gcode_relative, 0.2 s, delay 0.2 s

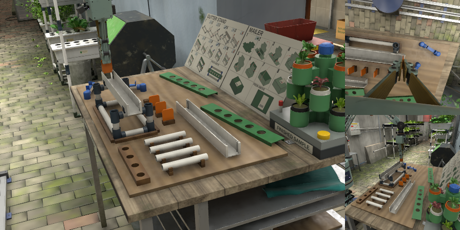R 754 327 209, 0 -1 -100, 0 100 -1, 3. Base. Camera 476 -1287 628, 29 87 -39, 93 -35 -7

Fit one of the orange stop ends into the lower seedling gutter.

G91 G1 X0.0 Y0.0 Z-4.6 A0.0 B0.0 C0.0 S0.0
